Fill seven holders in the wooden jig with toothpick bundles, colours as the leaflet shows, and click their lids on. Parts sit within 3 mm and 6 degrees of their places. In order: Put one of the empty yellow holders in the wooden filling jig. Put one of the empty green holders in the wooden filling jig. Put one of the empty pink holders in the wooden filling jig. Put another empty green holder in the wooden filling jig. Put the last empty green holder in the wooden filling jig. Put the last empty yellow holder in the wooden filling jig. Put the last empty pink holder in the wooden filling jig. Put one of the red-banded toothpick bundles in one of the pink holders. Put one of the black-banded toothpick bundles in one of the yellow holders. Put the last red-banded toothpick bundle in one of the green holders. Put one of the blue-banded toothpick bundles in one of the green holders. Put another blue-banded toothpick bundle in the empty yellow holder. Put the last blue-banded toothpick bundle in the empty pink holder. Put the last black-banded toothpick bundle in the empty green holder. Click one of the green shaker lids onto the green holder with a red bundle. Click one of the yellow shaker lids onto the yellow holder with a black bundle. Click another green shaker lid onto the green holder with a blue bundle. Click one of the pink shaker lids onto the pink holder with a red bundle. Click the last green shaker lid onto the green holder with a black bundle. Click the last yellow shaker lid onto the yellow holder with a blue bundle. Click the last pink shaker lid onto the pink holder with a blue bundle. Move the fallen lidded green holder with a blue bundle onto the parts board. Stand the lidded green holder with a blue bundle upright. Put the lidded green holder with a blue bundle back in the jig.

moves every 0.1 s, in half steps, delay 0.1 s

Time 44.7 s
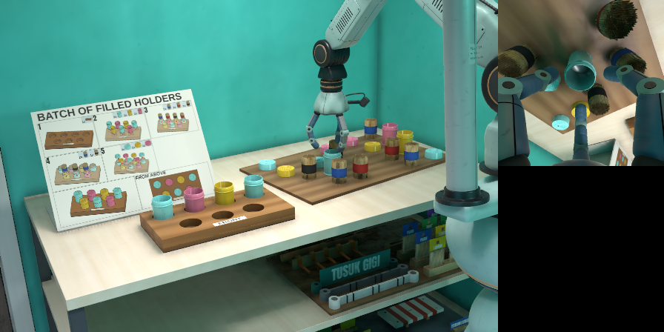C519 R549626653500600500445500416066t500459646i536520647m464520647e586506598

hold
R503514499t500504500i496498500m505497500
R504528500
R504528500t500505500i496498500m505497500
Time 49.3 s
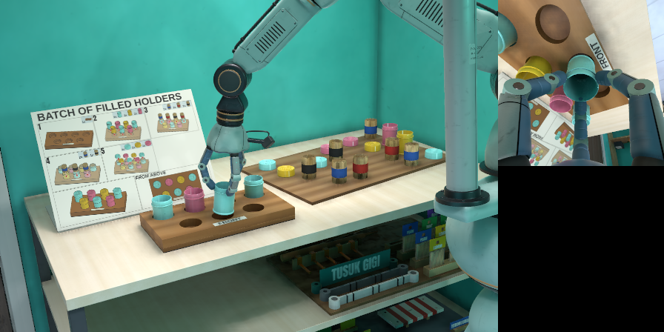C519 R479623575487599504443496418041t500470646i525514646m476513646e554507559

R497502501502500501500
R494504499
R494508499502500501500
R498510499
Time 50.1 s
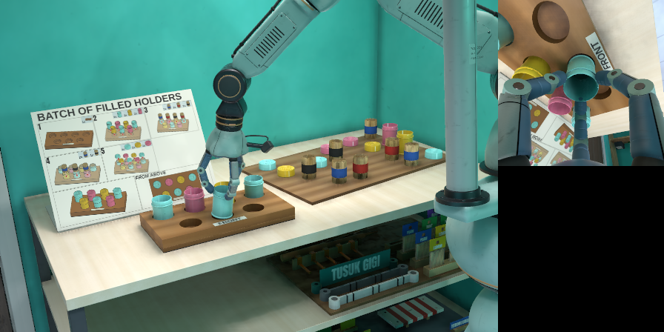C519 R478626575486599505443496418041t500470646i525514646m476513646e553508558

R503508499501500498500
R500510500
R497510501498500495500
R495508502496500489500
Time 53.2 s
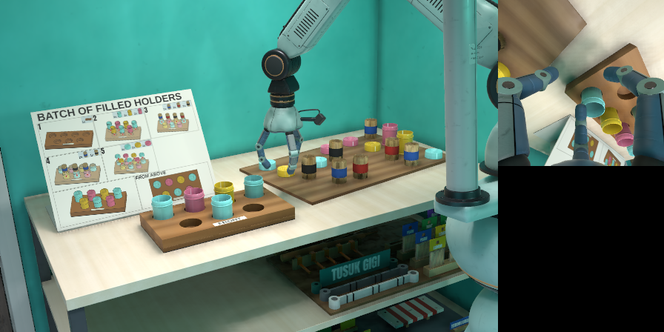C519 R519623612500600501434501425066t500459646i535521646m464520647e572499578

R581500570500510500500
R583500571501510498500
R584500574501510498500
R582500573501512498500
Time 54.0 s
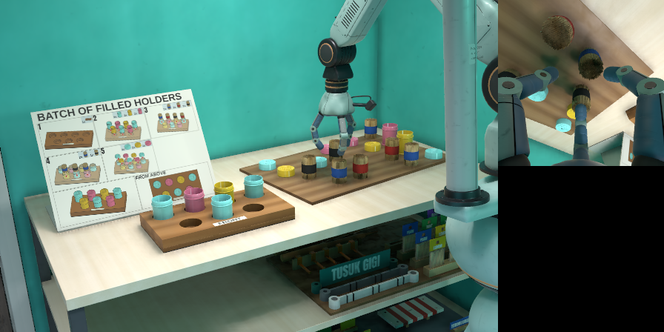C519 R555623643499600500423500436066t500459646i535521646m464520647e590498593

R584500574501510498500
R583500571501510498500
R581500570500510500500
R583500571500508500500
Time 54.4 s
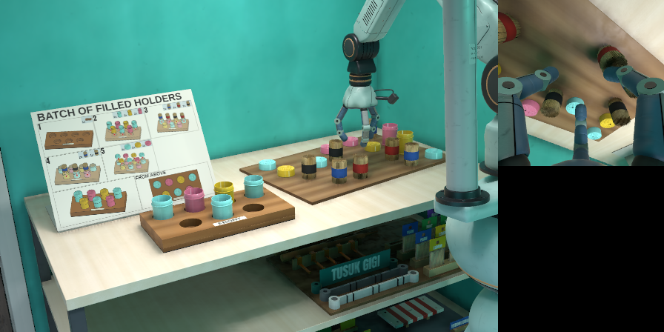C519 R573623659500600500418500442066t500459646i535521646m464520647e599502601

R585500572501508498500
R581500570501508498500
R581500570501506498500
R581502570500506500500
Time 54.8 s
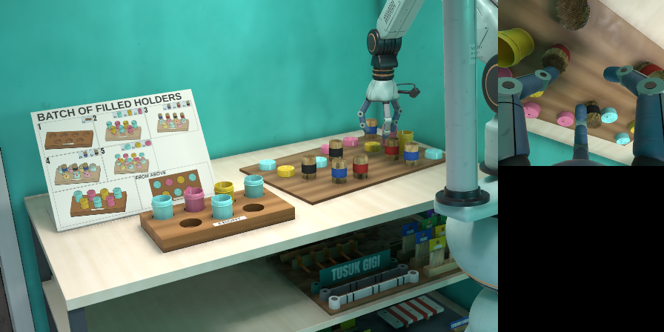C519 R591623674500600500415500447066t500459646i535521646m464520647e608508609

R579504569
R573508564501504498500
R552514544
R529518523
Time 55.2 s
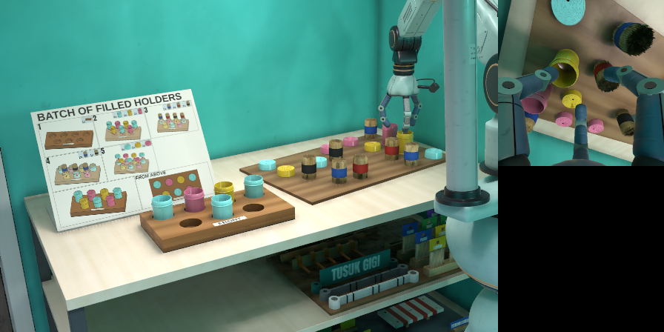C519 R608624689500600499413499450066t500459646i535521646m464520647e616517616

R511512510
hold
hold
R494514504t500504500i496497500m505497500
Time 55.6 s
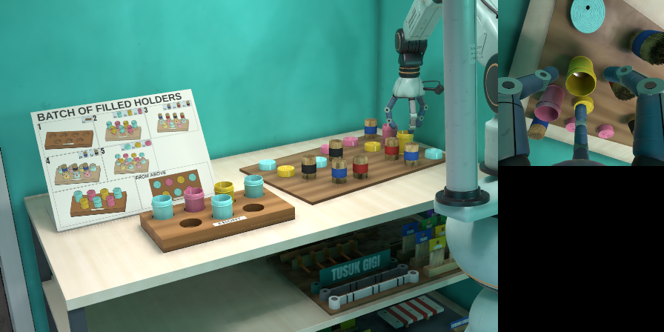C519 R610626691500600500413500450066t500459646i535521646m464520647e616519617

R490526506
R491526504t500505500m505497500
R496516503t500505500i496498500m505497500
R500510500t500504500i496498500m505497500
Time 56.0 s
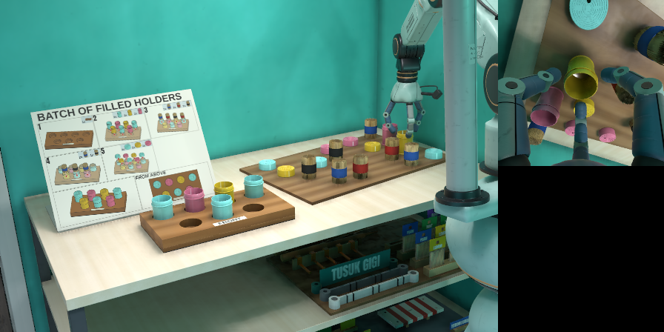C519 R608631692500600500413500450056t500464646i532518646m469517647e615522618

Rt500504500i496498500m505497500
Rt500504500i496498500m505497500
Rt500504500i496498500m505497499
Rt500504500i496498500m505497499
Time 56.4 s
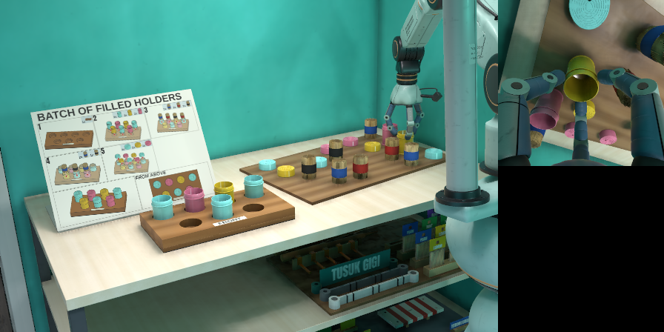C519 R609632692500600500413500450044t500469647i527516647m475514647e615522619

Rt500502499i497498499
Rt500506498i492495497m509495497
R500498500t500510496i487492495m514492494
R500484500t500511496i486492494m514492493
R501466498m514492494
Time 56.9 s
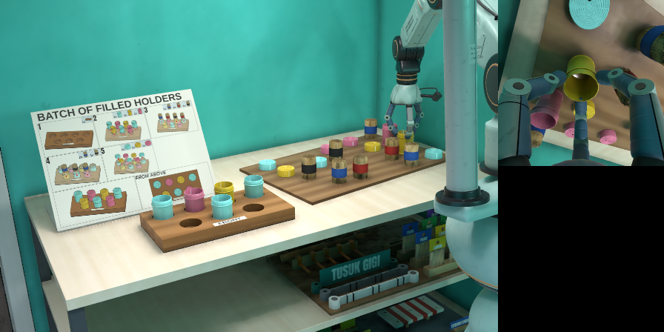C519 R608630692500600500413500450041t500471646i526515646m477513646e615522618

R501438498
R498416499i487493495
R491424491m513492495
R479444480
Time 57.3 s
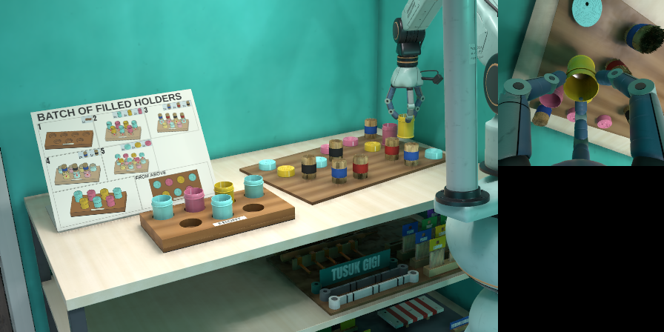C519 R608615691500600500413500450041t500471646i526514646m477513646e615513613

R454466463
R432482443499498502500
R420492433
R415496428499496502500
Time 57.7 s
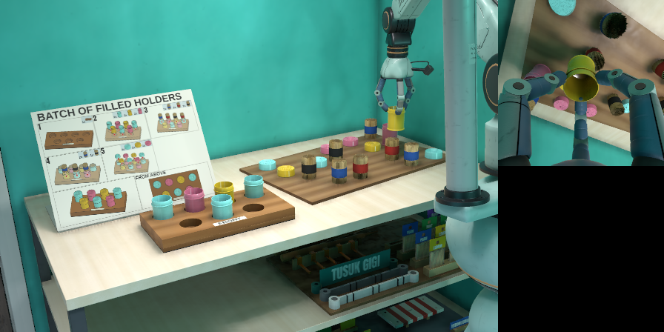C519 R594610680500600500414500449041t500471646i526515646m477513646e610503606

R415500428501496503500
R417500429501496503500
R417500429499494502500
R418500432499494502500
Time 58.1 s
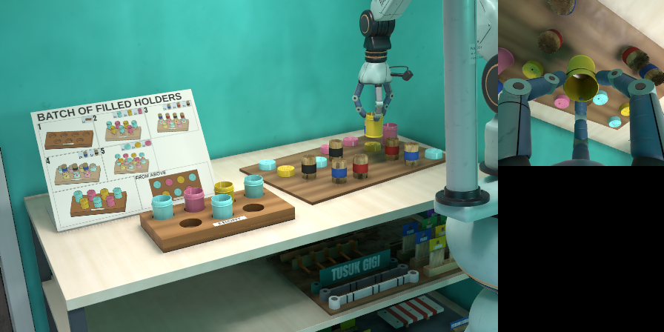C519 R576610664499600501416499446041t500471646i526515646m477513646e602497597

R414500430500494504500
R417500429500492504500
R419500430500492504500
R417500429500492504500
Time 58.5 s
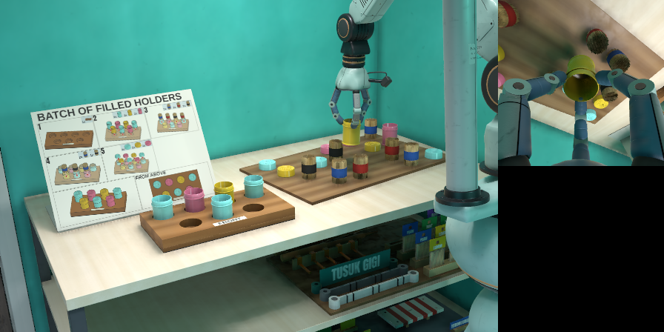C519 R558610648496600502419498442041t500471646i526515646m477513646e595493589

R417500429499492502500
R417500429501492503500
R415500428500492504500
R419500430500492504500
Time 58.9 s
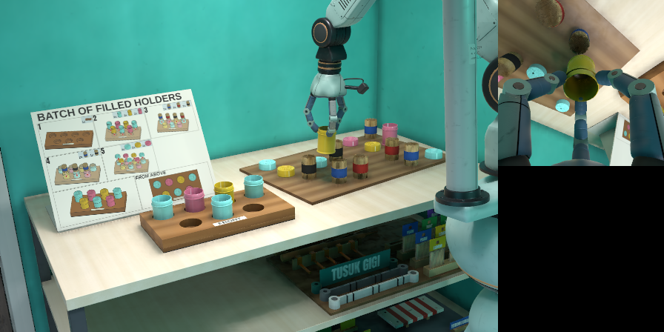C519 R539610633494600502423497437041t500471646i526515646m477513646e587491582

R418500432500490504500
R416500431500490504500
R417500429500492504500
R416500426500492504500
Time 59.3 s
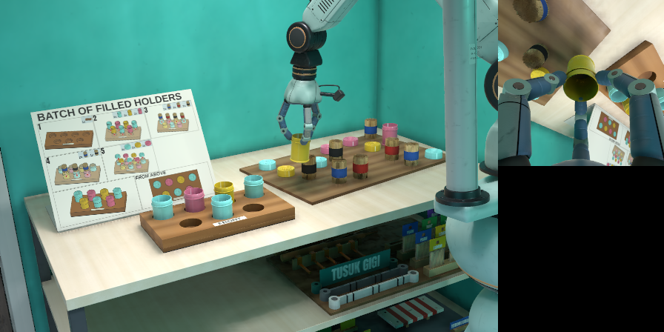C519 R521610617492600503427496432041t500471646i526515646m477513646e580492576

R417500429500492504500
R418500432500492504500
R416500431501492503500
R415500428501494503500
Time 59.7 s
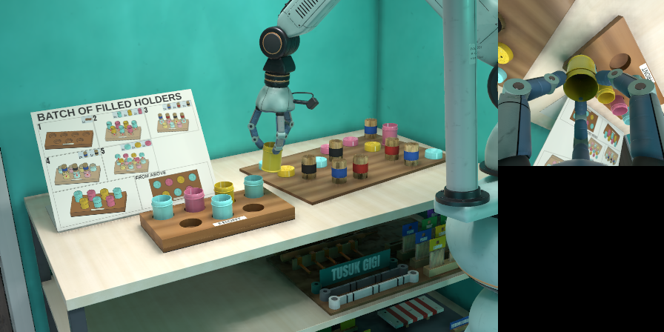C519 R503610602490599503432495427041t500471646i526515646m477513646e571494569

R417500429500494504500
R417500429498494504500
R417500429499494502500
R417500429501494503500
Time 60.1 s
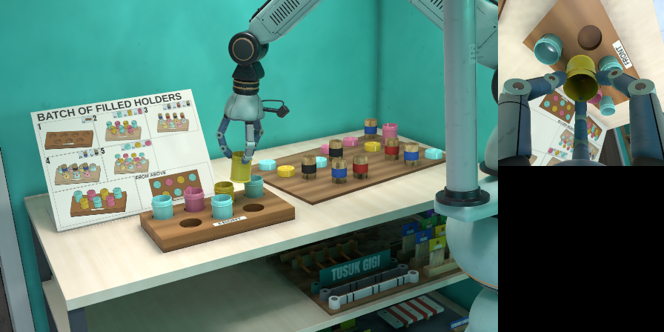C519 R484610586488599503435494424041t500471646i526515646m477513646e561500563

R417500429
R417502429500496504500
R423510434
R434518444
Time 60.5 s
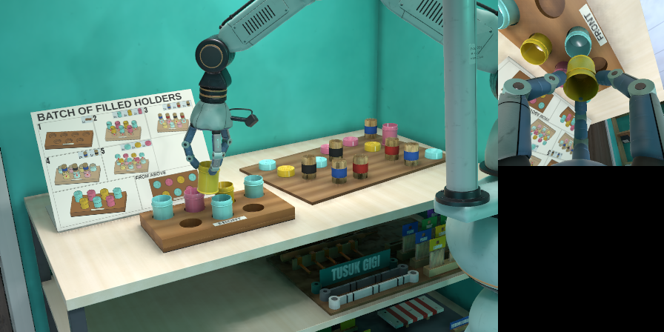C519 R466611571487599503437494423041t500471646i526515646m477513646e551509556

R457538465
R481552484
R495550497
R500540500
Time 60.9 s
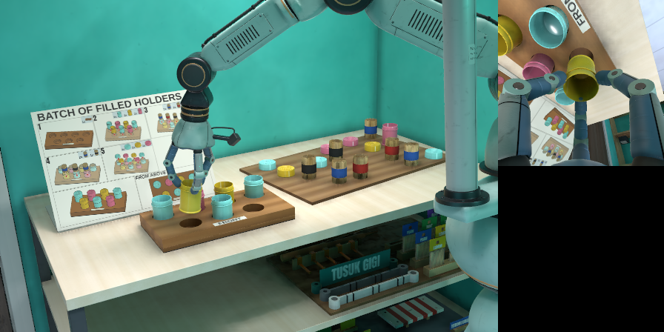C519 R460620566487599503437494423041t500471646i526515646m477513646e545518553

R502520501
hold
hold
hold
R500502500
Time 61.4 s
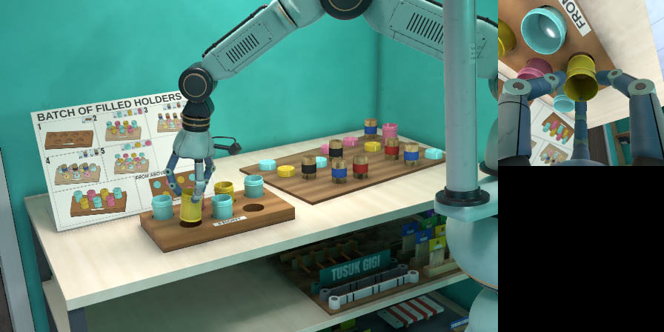C519 R461623566486599503437493423041t500471646i526515646m477513646e545519554

hold
R500502500
hold
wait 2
R498502499
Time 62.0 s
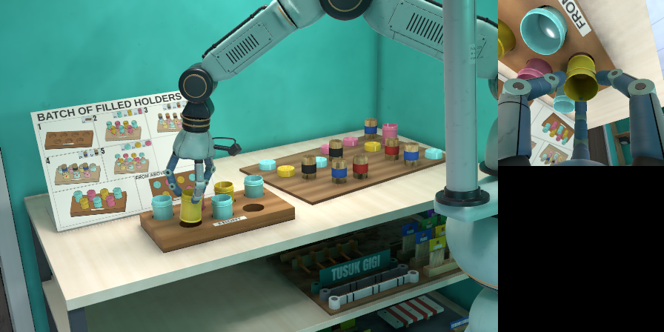C519 R461623566486599503437493423041t500471646i526515646m477513646e545519554

R496506498
R496508498502500501500
R497510501
R500508500
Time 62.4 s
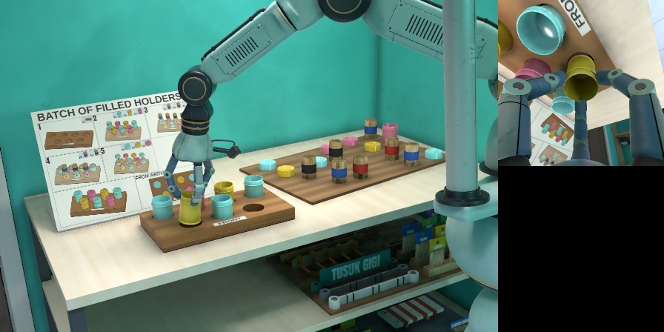C519 R460625566486599504437494422041t500471646i526515646m477513646e544520553

R500506500
R502506501
R503508499
R503508499
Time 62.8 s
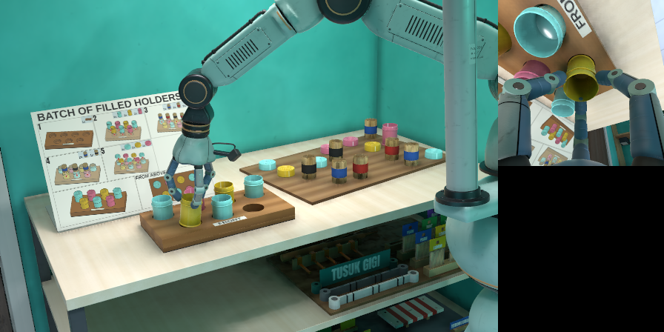C519 R460627566486599504437494423041t500471646i526515646m477513646e544521554

R500508500499500497500
R497508501498500495500
R493510501500500491500
R493510501499500488500
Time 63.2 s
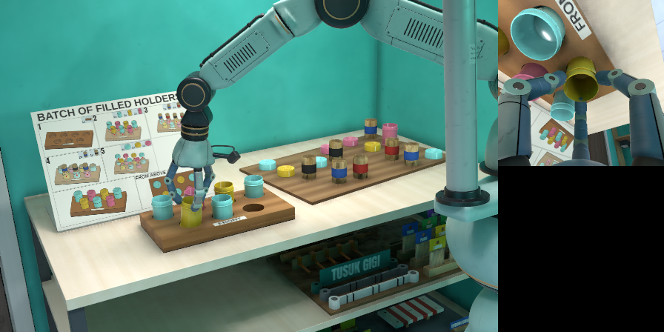C519 R460628566490599503437496423041t500471646i526515646m477513646e542524554

R493510501496500489500
R492508503498500490500
R495508502498500490500
R496510500499500493500
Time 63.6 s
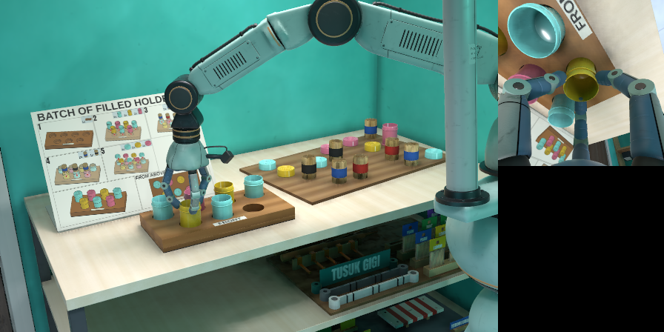C519 R459630566498600501437500423041t500471646i526515646m477513646e539533554

R497510501500500496500
hold
hold
R500502500t500508498i491494497m510494496
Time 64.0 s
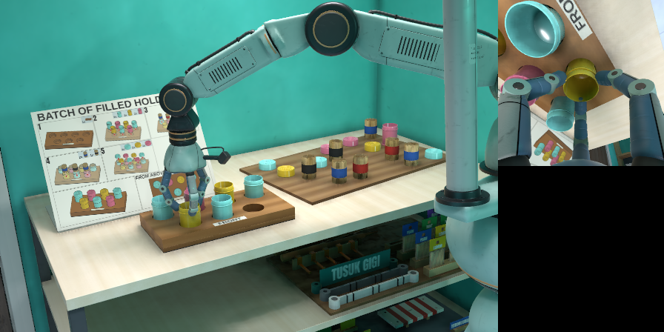C519 R458631566500600501437501423041t500470646i525515646m476513647e538535553

R500498500t500503499i497498499m503498499
R500484500t500499500i501501500m499501500
R503470504t500497500i502502500m497502500
R519464521t500495500i504502500m496502500
R538468539t500489500i509505500m488507500
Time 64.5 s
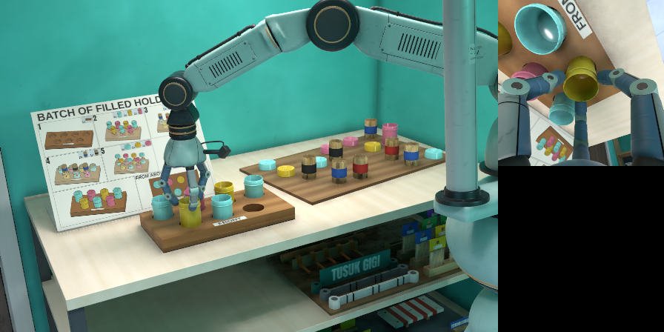C519 R460626568500600501437501423048t500467646i528516646m473515647e540530554

R560480559t500492500i507504500m491506500
R572490574500502500500
R578496582500504500500
R580498581
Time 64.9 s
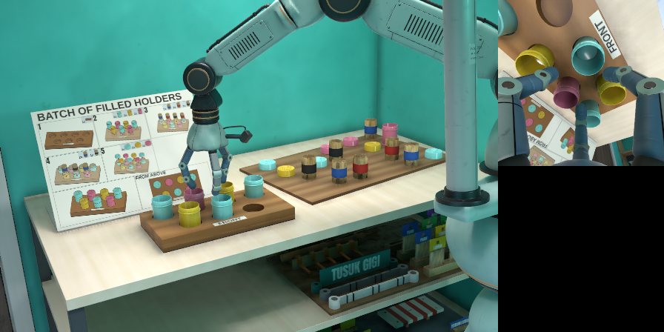C519 R474623583499600501436500423065t500459646i535520646m465521647e548518563

R580500581501504498500
R577500579501506498500
R578500580501506498500
R580500581501506498500
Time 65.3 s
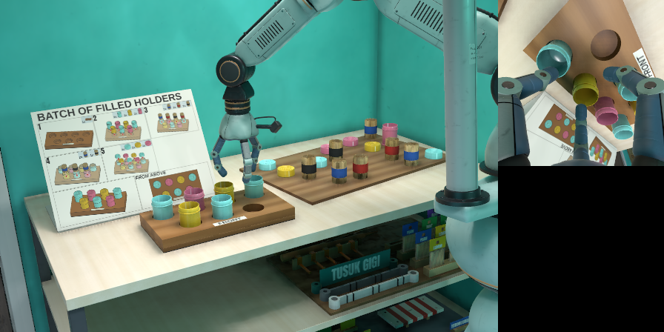C519 R492623601499600501433500426066t500459646i535520646m465521647e557510572

R578500580501506498500
R577500579503506499500
R577500579502506501500
R578498580500506500500
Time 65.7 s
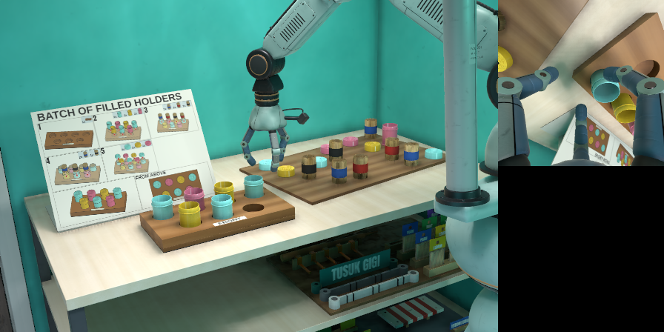C519 R509623618499600502430501429066t500459646i535520646m465521647e567506580

R577500579501506498500
R578500582503508499500
R578500582503508499500
R578500580501508498500
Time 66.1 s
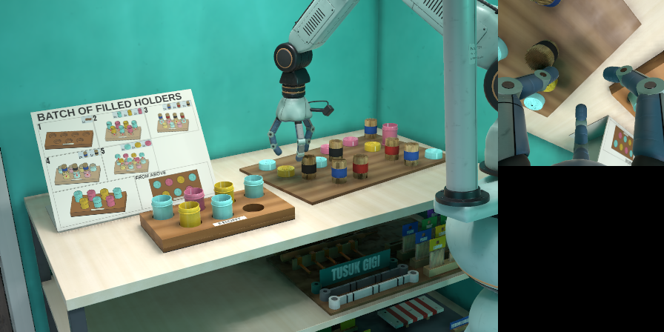C519 R526623636499600503426501433066t500459646i535520646m465521647e575504588

R578500580501508498500
R577500579503506499500
R578500580503506499500
R578498580502508501500
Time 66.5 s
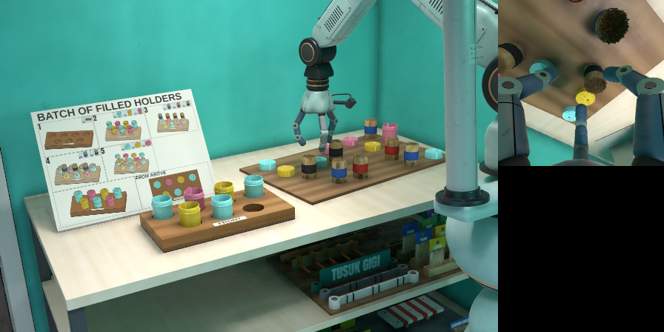C519 R544623654499600503422502437066t500459646i535520646m465521647e584506597

R577498579502508501500
R578500580503508499500
R579502578501506498500
R580500581501506498500
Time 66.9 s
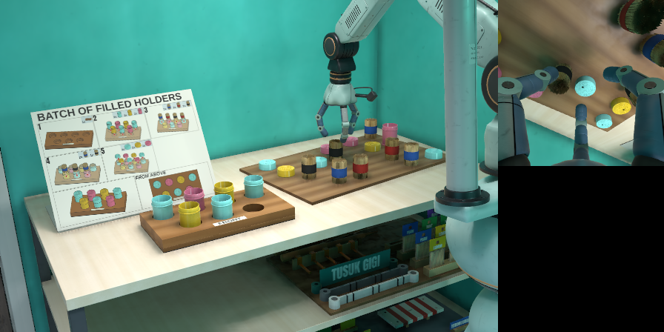C519 R561623671499600504419501441066t500459646i535520646m464521647e592510605

R578500580503506499500
R578500580502506501500
R577500579502506501500
R578500580
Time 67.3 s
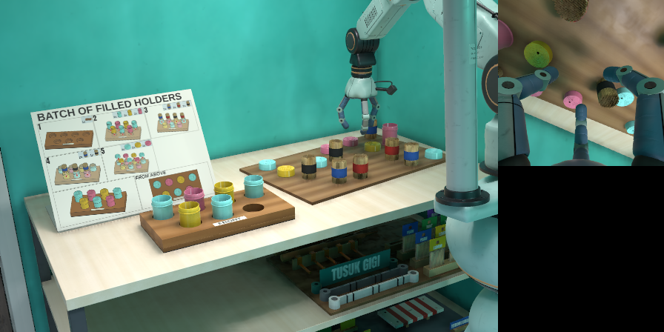C519 R578623689499600504417501445066t500459646i535520646m464521647e601518613

R580500581503504499500
R577500579503504499500
R575504578501504498500
R570508574
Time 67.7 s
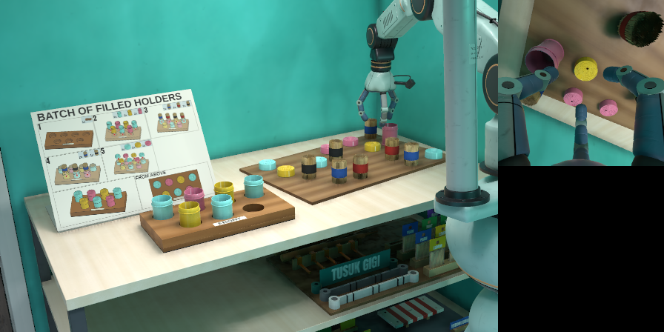C519 R595623706499600504415502447066t500459646i535520646m464521647e610534622

R552514553502502501500
R529518528
R512512513
hold
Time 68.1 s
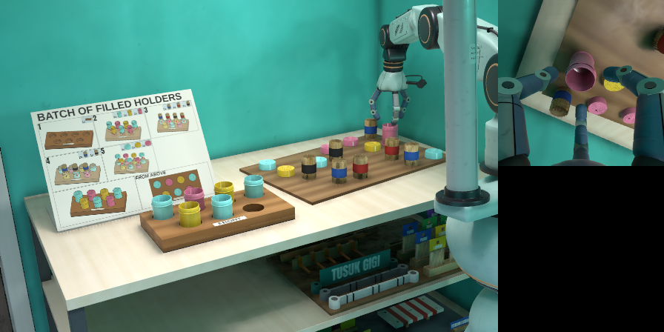C519 R603626714499600505415502448066t500459646i535520646m464521647e614548626

hold
hold
hold
hold
R499498502
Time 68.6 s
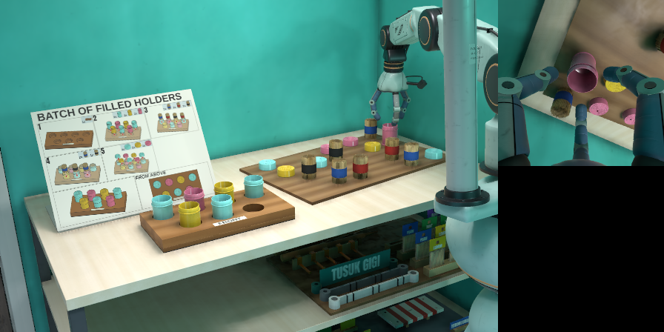C519 R603626714499600505415502448066t500459646i535520646m465521647e614547626

hold
hold
R498514499t500504501i496498501m504497500
R496528498
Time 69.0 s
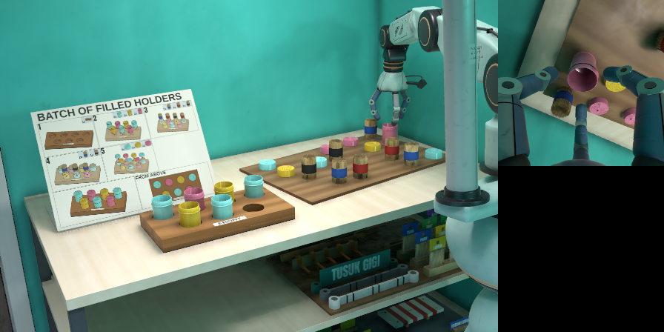C519 R602627714499600505415502448064t500460647i534520646m465520647e614548626

R496530498t500505500i496498500m505497500
R498520499t500506500i495497500m505497500
R500512500t500506500i495497500m505497500
R500504500t500506500i495497500m505497500
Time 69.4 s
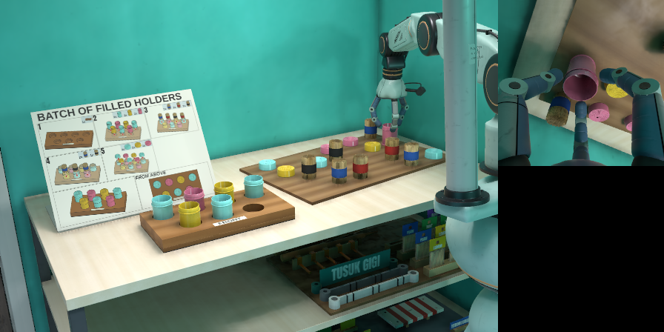C519 R602632714499600505415502448050t500467647i529517647m471516647e614551626

Rt500506500i495497500m505497500
Rt500506500i495497500m505497500
Rt500503499i497498499m503498499
Rt500506497i492495496m508495496
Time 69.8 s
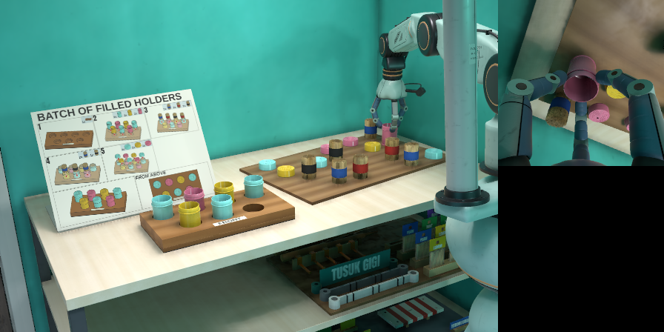C519 R602632714499600505415502448044t500471648i526515647m474515647e614551626

Rt500510496i487492494m513492494
R500498500t500512496i486492494m515491494
R500484500t500512496
R500466500m514492495
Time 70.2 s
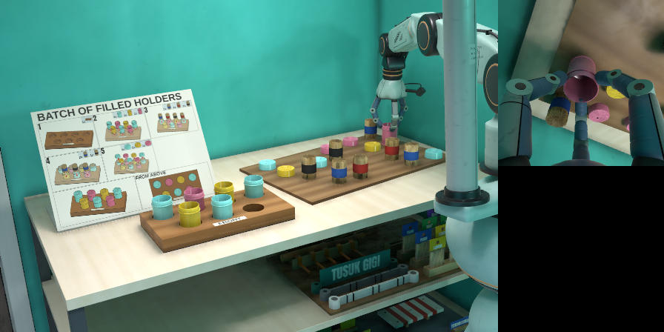C519 R602630714499600505415502448041t500472647i525515646m475515646e614550626

R500438500
R499418497
R494424490
R483442480
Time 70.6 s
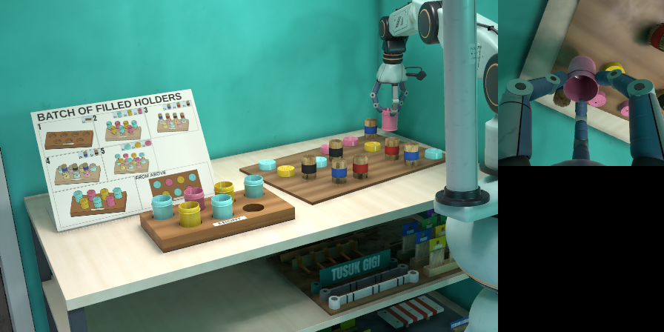C519 R601615713499600506415502448041t500472647i525515646m475515646e613540625

R462464456
R443480431
R434490417
R433498415499500502500
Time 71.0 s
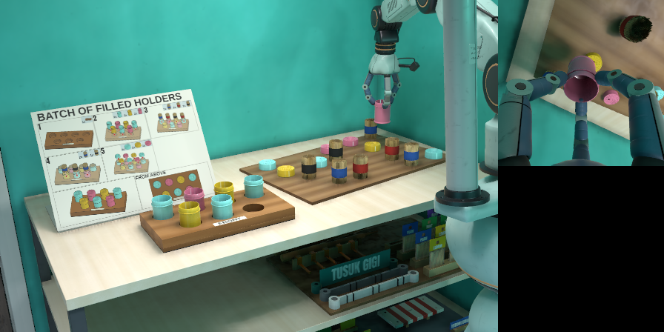C519 R590610700499600506415502448041t500472647i525515646m475515646e608520616

R433500415
R432500417501500503500m513491495
R432500417501498503500
R431500414498498504500
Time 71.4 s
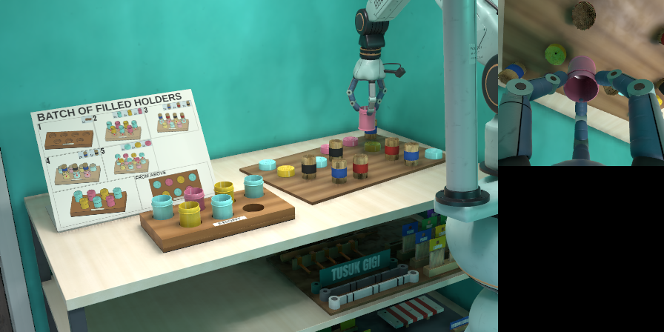C519 R576610682497600507415501448041t500472647i525515646m475515646e601505605

R431500414498500504500
R431500416500500504500
R432500417
R432500417501498503500
